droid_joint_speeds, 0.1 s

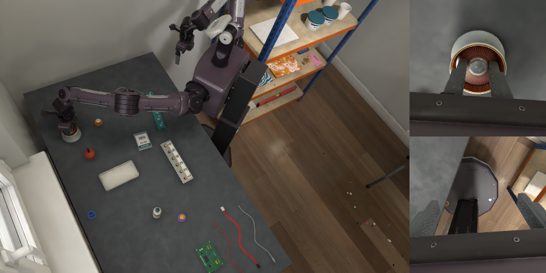R joints -24 143 64 142 -58 44 -165, 286 -112 186, 0 0 -100, 0 -100 0, 110. L joints -51 133 16 70 -54 36 136, 535 525 53, 4 3 -100, 45 -89 0, 30. Torso joints 617. Base. Camera -180 996 1489, 9 -49 -87, -87 -47 18

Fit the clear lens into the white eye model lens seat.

[0.00, -0.01, 0.00, 0.01, 0.00, 0.00, 0.00, 0.00, 0.12, 0.03, -0.04, 0.01, -0.09, 0.06, -0.04, 0.65, 0.000, 0.000, 0.000, 0.00]
